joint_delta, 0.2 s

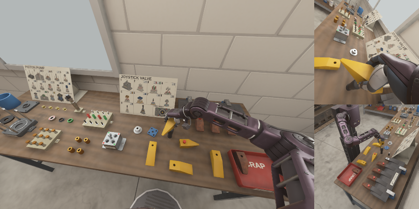R joints 71 34 -81 109 71 -56 10, 455 21 183, -4 2 -100, 43 90 0, 37, tips 11 16 104, 19 65 105, 4 66 105, -8 36 47, -18 35 43. Torso joints 788. Base. Camera 132 15 651, 68 17 -71, 25 -97 0

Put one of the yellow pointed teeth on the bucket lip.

R502500501503501498503485t505542481i498478494m500476491r500499501l500500500 B520469531
